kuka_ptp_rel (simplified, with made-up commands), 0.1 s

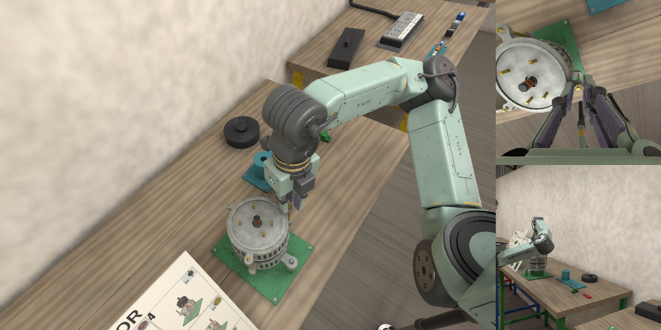R joints 46 108 -56 124 -55 105 94, 515 121 186, 0 1 -100, -9 -100 -1, 16. Torso joints 618. Base. Camera 311 326 700, 53 -31 -79, -61 -79 -10

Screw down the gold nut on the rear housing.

PTP_REL {A1 -0.09, A2 0.33, A3 -0.54, A4 0.04, A5 -0.01, A6 -0.36, A7 -12.53}
